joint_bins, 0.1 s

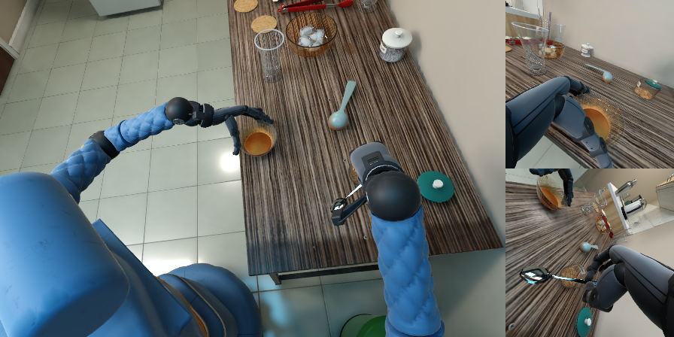R joints 91 45 -43 104 67 -87 -12, 661 -245 152, 29 -22 -93, 63 78 1, 0, tips 17 35 108, 24 51 109, 6 44 65, -13 42 58. L joints 63 39 -42 111 56 -55 69, 640 81 48, 0 -77 -64, -100 0 -1, 96, tips 18 30 111, 29 -107 123, 6 -106 124, -17 -102 121. Torso joints 131. Camera 345 -272 741, 27 37 -89, 64 -76 -13

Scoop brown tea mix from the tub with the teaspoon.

131 126 125 125 116 126 136 0 128 128 128 128 128 128 128 128 128 128 128 128 128 128 128 128 128 128 128 255 128 128 128 128 128 128 128 128 128 128 128 128 128
